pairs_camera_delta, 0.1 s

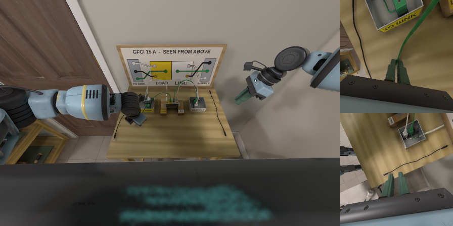R 313 -58 517, -33 53 78, 20 -77 61, 13. L -183 49 629, -14 41 90, 80 58 -14, 7. Base. Head -1 52. Camera 556, 0 -61 -79

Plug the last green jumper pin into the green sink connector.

R: position x=+0 y=+0 z=+0 | L: position x=+0 y=-4 z=-5 rotation rx=+1.0 ry=+1.5 rz=-0.5 grip=-7 | base forward=+0 left=+0 turn_left=+0.0
